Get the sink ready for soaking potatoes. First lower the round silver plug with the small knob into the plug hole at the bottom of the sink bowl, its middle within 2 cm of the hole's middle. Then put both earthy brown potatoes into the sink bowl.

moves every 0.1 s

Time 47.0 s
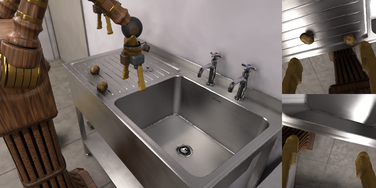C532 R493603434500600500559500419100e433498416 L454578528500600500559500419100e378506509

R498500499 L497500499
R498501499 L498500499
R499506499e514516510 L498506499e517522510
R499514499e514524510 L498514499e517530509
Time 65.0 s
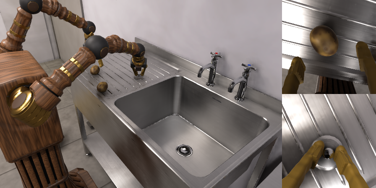C532 R499645536502587550600500495019e454570448 L430633545500600500591500459091e375539503

hold
hold
hold
R497499498
hold
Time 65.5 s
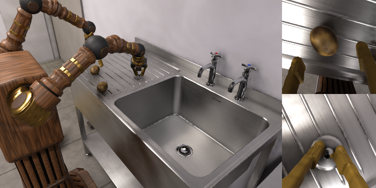C532 R499645536502587550600500495019e454570448 L430633545500600500591500459091e375539503

hold
hold
R500489494500503500500
R503478490500506500500
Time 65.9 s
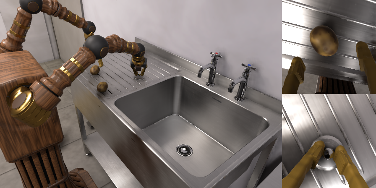C532 R499644536503587550600500494019e453569448 L431634545500600500591500459091e375539503

R509465483500510500500
R514457476500514500500
R521456465500518500500
R527459455500520500500e497483487
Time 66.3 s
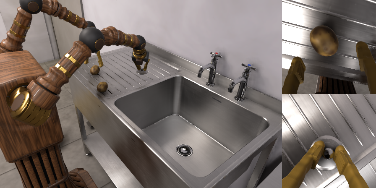C532 R504631529510587549598500479019e450561443 L431633545500600500591500459091e375539503

R534469446500521499500
R537481441500521500500
R539493438500521500500
R540502437500521500500
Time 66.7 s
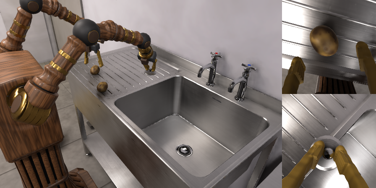C532 R516625511521586546590501457019e449552435 L431633545500600500591500459091e375539503

R540510437500521500500
R539516438499522500500
R538524440499522500500
R536531443499523499500
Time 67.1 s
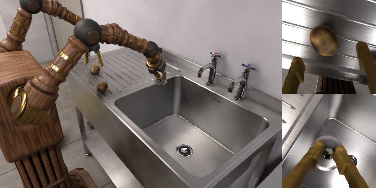C532 R529631492531587539578501437019e451550428 L430633545500600500591500459091e375539503

R533539446500523499500
R530545450500523499500
R527551454500522499500
R524556459499522500500
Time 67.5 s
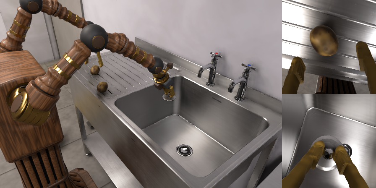C532 R539645477540587531560501420019e456554427 L430633545500600500591500459091e375539503

R521560463499521500500
R518563467499521500500
R517564470500520499500
R516565471500520499500
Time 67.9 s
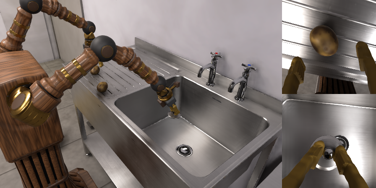C532 R545666466545587520540500409019e463565432 L430633545500600500591500459091e375539503

R516565471500519499500
R515565471500519499500
R514563472500519499500
R513559474500518499500
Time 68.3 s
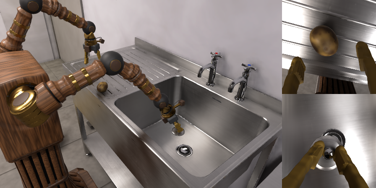C532 R551686458549587510520500402019e469581436 L431633545500600500591500459091e375539503

R510551478500515499500
R508540482500512499500
R504525488
R501512492
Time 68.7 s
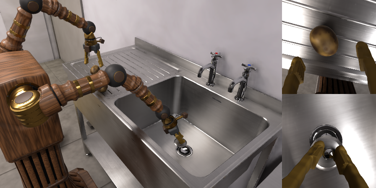C532 R554699453550587504508499400019e471596439 L431633545500600500591500459091e375539503

hold
hold
hold
R505504498500501500500 L497510503
R511510499 L497520507
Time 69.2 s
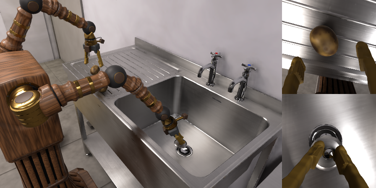C532 R554700453550586503507499400019e471598439 L430634545500600500591500459091e375539503

R515516500 L496529509
R514517500 L497532507
R510515499501500500500 L497528504
R506513499 L497523501
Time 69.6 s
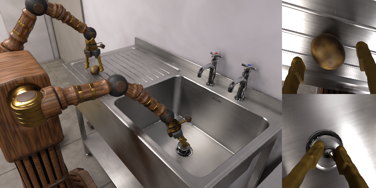C532 R559706453550587503507499400019e472608439 L430643548500600500591500459091e379542508

R502511498 L498514500
R500510497
R498506496
R497504496
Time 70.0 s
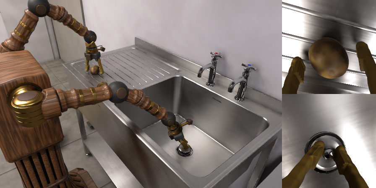C532 R561710454549587503507500400019e472615437 L430647548500600500591500459091e380543509

hold
hold
hold
R496496496500500499532 L499499499500500500460
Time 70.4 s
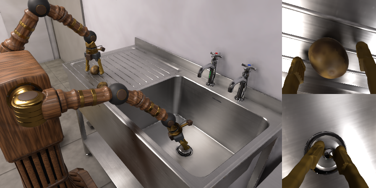C532 R561711454549587503507500400019e472616437 L430647548500600500591500459091e380543509

L499499499500500500460
L499499499500500500460
L499499499500500500460
L499499499500500500460
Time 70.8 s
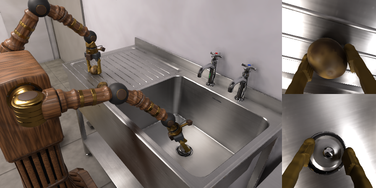C532 R561711454550587503507499400051e472616437 L430647548500600500591500459053e380543509

L499499499500500500490
L499499499500500499490
L498499499500500499490
hold
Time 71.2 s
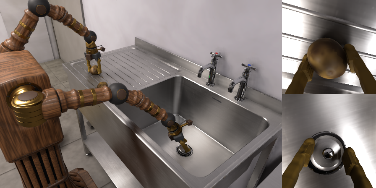C532 R561711454550587503507499400051e472616437 L430647548500600500591500459052e380543509

hold
hold
hold
hold
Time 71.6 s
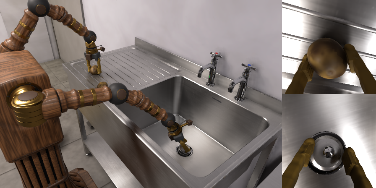C532 R561711454550587503507499400051e472616437 L430647548500600500591500459052e380543509

hold
R495488496501497500503 L499492498499501499500
R493478495502493499506 L500484498497503498500
R491464495502487499500 L501474497496505496500
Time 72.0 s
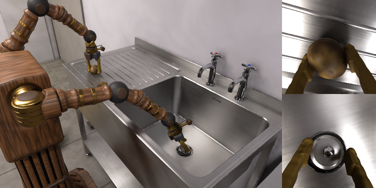C532 R560709454550587505510500400057e473612437 L430646548501600499591499459052e379542509

R488454496503483498505 L502468496495507494500
R485446498503479498500 L504464493493509493500
R484441500504476498505 L508463490492510492500
R483438501504474498500 L512464485491511492500
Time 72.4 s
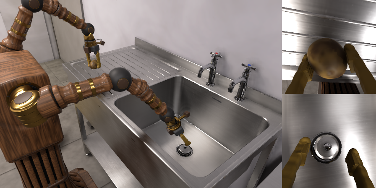C532 R557694454550585518530502405067e476591426 L431636547507599492587490451052e371538512

R483437501504473498505 L516468481491511491500
R483437500504474498500 L521473475491512491500
R482438500504474498505 L525479471491512491500
R482438500504474498500e496478462 L530485468491512491500
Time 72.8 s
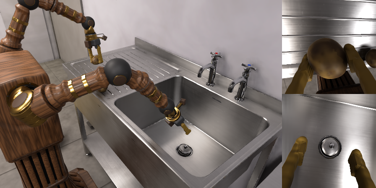C532 R552675455544583535556505417077e476575407 L438627540515597481578477442052e367537516

R480440500503473498504 L533491464490511491500
R477442501503473498500 L534495463490511491500
R474445502503474498504 L535497462491511491500
R470448504503474498500 L535498461491511491500
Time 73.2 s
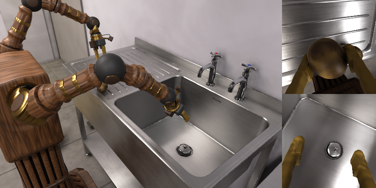C532 R545657456534580549577506437085e472566393 L449625529520593469568464436052e370540519

R467452506503474499504 L535498461491511491500
R463456508503474499500 L534499461491510491500
R459459509503474499503 L534498462491510491500
R455463512504474498500 L534498461491510491500
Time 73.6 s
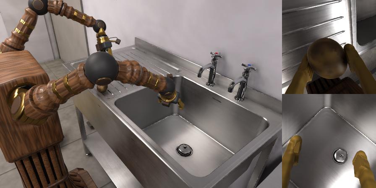C532 R535642459520577560592506461092e468561383 L460624517524588458557453433052e376545522

R452467513504474498503 L535498461491511491500
R448472515503474498500 L535499462491511491500
R445475517503474499500 L534499462491511491500
R442478518503473499500 L532499463492510491500
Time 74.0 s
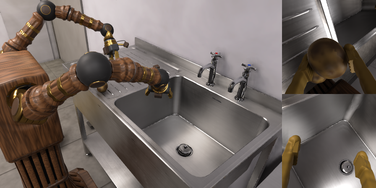C532 R520633464505574567599504488095e464559376 L472624505525581447543442431052e384552523

R440480520503474499504 L530498464492509492500
R439481523503474498500 L527498467493508492500
R439483528503475498500 L524499471493507493500
R443485537503477498500 L519499476495506494500
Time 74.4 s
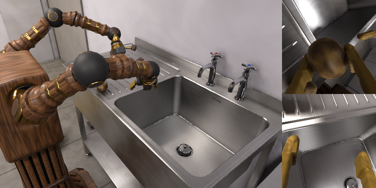C532 R501627472487572568599502516099e463558375 L481624495526574438532433433052e391560522

R449489545503481499500 L515499480496505496500
R459493549502487500500 L509499487497503497500
R469497548501491500500
R478498540501495500500
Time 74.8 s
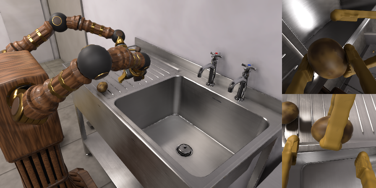C532 R489624485477571566595500533099e465556385 L486624490525571434526430434052e395564521

R484499531501497500500
R490499518
hold
hold
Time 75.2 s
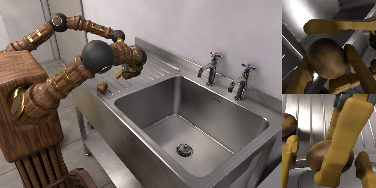C532 R484624495474571566593500536099e465556392 L486624490526571434526429434052e395564521

R499499500500500500460
R499499499500500500460 L497499499
R499499499500500500460
R498499499500500500460
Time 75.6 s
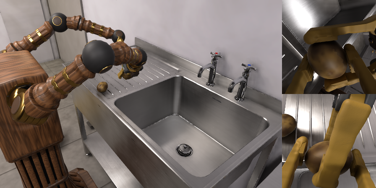C532 R484624495474571566593500536072e466556392 L486624490526571434526429434052e395564521

R497499498500500500490
R498499498500500500490
R498499498500500500490
hold
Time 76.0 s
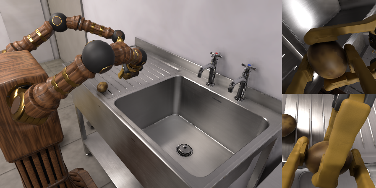C532 R484624495474571566593500536071e466556392 L486624490526571434526429434052e395564521

hold
hold
hold
hold
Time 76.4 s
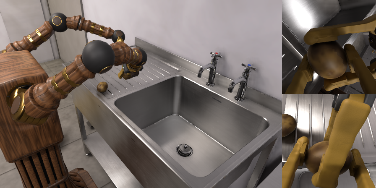C532 R484624495474571566593500536071e466556392 L486624490526571434526429434052e395564521

hold
L498499499500500500527
hold
hold
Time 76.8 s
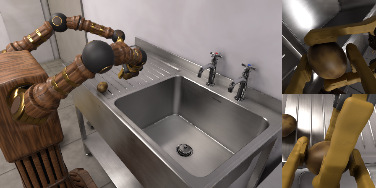C532 R484624495474571566593500536071e466556392 L486624490526571434526429434068e395564521

L497500499
hold
R502504494499502500500 L495496503502498501500
R506511488498505500500 L494490508504495503503
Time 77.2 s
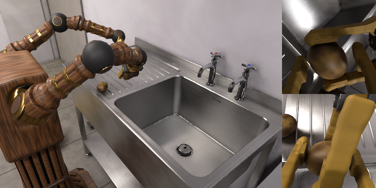C532 R484624495474571566593500536071e466556392 L486624490525571434526429434079e395564521

R515519481497508500500 L491483515507491506500
R523524476495510500500 L489478521509488509500
R535527474494513500500 L486477523511486511500
R545529474493515500500 L483479523513484512503
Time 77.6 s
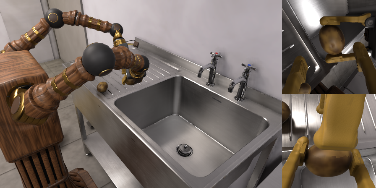C532 R491631489480573565596502527071e466558389 L484618496526578444539438432082e392558518

R552532476492516499500 L478486518514483513500
R555535478492517499500 L473494512514482513500
R551544483492517499500 L469504504514482513500
R544552488492518499500 L465513497514483513500e497491479
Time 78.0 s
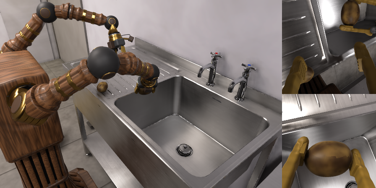C532 R507642482491579561599504509071e469562392 L477615501524589461560455434085e387549509

R534560492492517499500 L463520492514483513500e497493482
R526566496493517499500 L460523490514483514503e498496486
R518568499493516499500 L460524489514482514500e500498486
R513570501494515499500 L459524488514482514500e503500486
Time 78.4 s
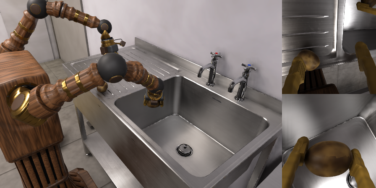C532 R518662480502583555600504491071e474570401 L465622499516596479577475441088e381543502

R509571503494514500500 L461523488513483513500e505503486
R506572504494514500500 L463522489512485512500e507505487
R504571505494513500500 L468519490510487510500e510507491
R503569505494513499500 L473516492509489509500e512508496
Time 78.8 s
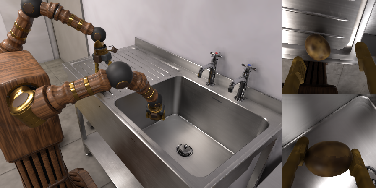C532 R521685482509587548597503476071e478582412 L454630495505600494588493454088e379541495

R502564504495512499500 L480511494506492506500e513509502
R501558504496511499500
R501550503496509499500
R500542503497508500500
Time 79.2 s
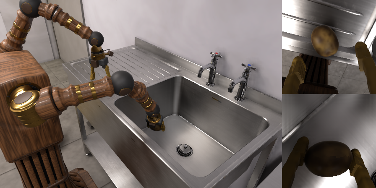C532 R523705483515589542593501464071e479596422 L449633494500600500592500460088e379541493

R499532502497506500500
R499524501498505500530
R499514500
R499507499
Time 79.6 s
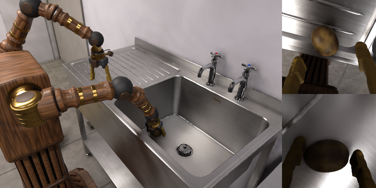C532 R523714484517591539591501459090e477604427 L449633494500600500592500460088e379541493

hold
hold
R498499498
hold
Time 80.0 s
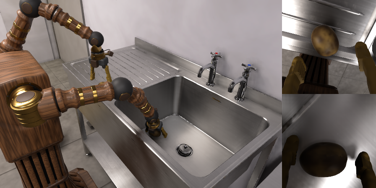C532 R523715484517591539591500458100e477605428 L449633494500600500592500460088e379541493

hold
hold
hold
hold
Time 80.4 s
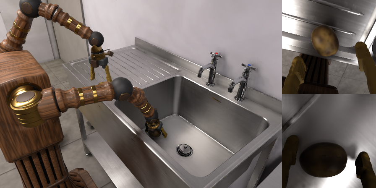C532 R523715484517591539591500458100e477605428 L449633494500600500592500460088e379541493

hold
hold
hold
hold
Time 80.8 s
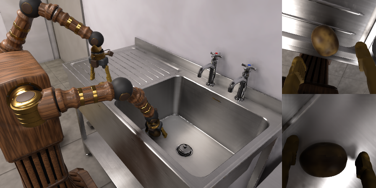C532 R523715484517591539591500458100e477605428 L449633494500600500592500460088e379541493

hold
hold
hold
L498510503e517514516
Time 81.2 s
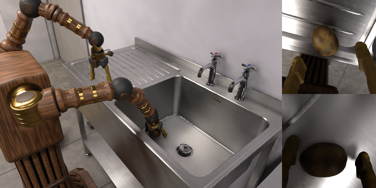C532 R523715484517591539591500458100e477605428 L449633494500600500592500460088e379541493

L498521506e521518524
L498531508e525522529
L498534507e526524530
L498531504e524523525
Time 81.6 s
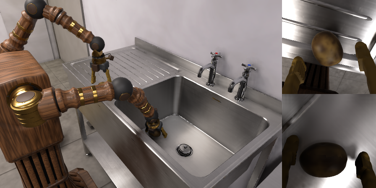C532 R523715484517591539591500458100e477604428 L449641496500600500592500460088e382543499

L498525501e522522521
Le517518515
L498507499
hold
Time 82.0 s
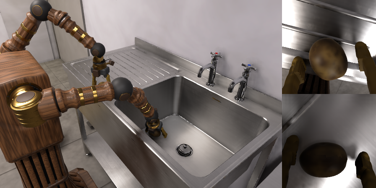C532 R523715484517591539591500458100e477605428 L449647497500600500592500460088e385546502

L498500499500500500460
L499499499500500500460
L499499499500500500460
L499499499500500500460
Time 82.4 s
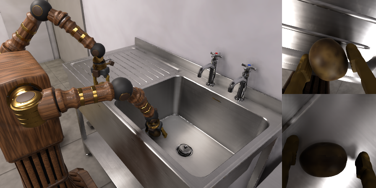C532 R523715484517591539591500458100e477604428 L449647497500600500592500460052e385546502

L498499499500500500460
L499499499500500500490
L499499499500500500490
L499499499500500500490
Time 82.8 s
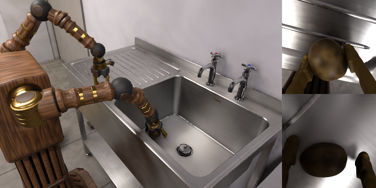C532 R523715484517591539591500458100e477605428 L449647497500600500592500460051e385546502

hold
hold
hold
hold
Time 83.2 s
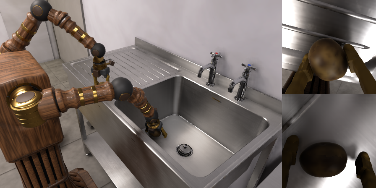C532 R523715484517591539591500458100e477605428 L449647497500600500592500460051e385546502

hold
hold
R498497498 L498498498
R498488497501498500500 L499492498499503498500
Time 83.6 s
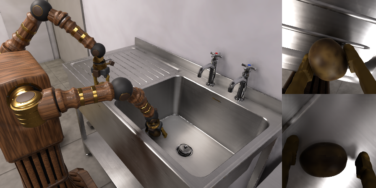C532 R523715484517591539591500458100e477604428 L449647497500600500592500460051e385546502

R497476495502496499500 L499485498496505496500
R496461493503492499500 L500477498494508493500
R495449491504490499500 L502471498491511491500
R494438490506487500500 L505467497490513490500
